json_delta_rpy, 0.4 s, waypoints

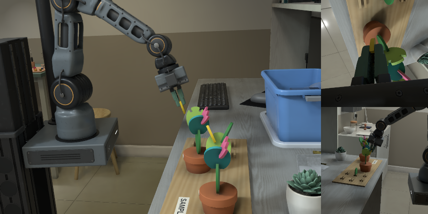R 440 -119 201, 31 -18 -93, 95 1 31, 6. Base. Camera 424 -1204 498, -4 96 -28, 100 3 -5

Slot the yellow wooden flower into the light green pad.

{"arm": {"position": {"x": -3.4, "y": -31.4, "z": 44.4}, "rotation": {"roll": -10.1, "pitch": -4.9, "yaw": 12.1}, "grip": 0.00}}
